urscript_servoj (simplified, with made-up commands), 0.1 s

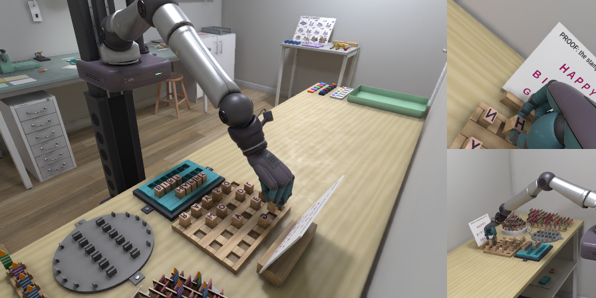R joints 10 74 4 49 9 21 -20, 800 -76 67, 0 0 -100, 100 4 0, 5, tips 15 32 124, 16 62 126, 6 44 68, -10 40 60, -21 40 55. Torso joints 751. Camera 1024 -537 503, -55 66 -51, 76 65 2
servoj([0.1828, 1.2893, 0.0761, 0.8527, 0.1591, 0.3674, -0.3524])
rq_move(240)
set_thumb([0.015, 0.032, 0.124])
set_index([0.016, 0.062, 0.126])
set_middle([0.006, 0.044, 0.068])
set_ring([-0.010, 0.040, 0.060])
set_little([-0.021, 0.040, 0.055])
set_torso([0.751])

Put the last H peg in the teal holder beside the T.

servoj([0.2089, 1.1900, 0.0948, 0.9894, 0.1591, 0.3351, -0.3722])
rq_move(255)
set_thumb([0.020, 0.070, 0.104])
set_index([0.023, 0.023, 0.104])
set_middle([0.006, 0.044, 0.066])
set_ring([-0.010, 0.041, 0.058])
set_little([-0.021, 0.039, 0.054])
